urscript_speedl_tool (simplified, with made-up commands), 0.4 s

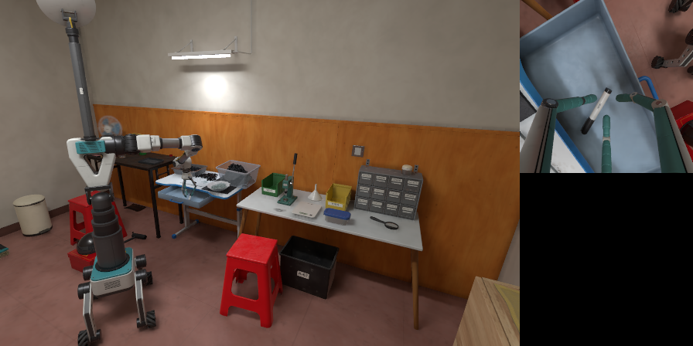R -588 880 2034, 0 100 0, -99 0 -10, 43, tips 0 -28 200, 24 14 199, -24 14 199. Base. Camera 933, 0 32 95, 100 -1 0

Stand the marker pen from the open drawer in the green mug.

speedl(in_tool([0.000, 0.000, 0.000, 0.00, 0.00, 0.00]), a=5)
rq_move(192)
set_thumb([0.000, 0.000, 0.000])
set_index([0.000, 0.000, 0.000])
set_middle([0.000, 0.000, 0.000])
set_base([0.000, 0.000, 0.000])
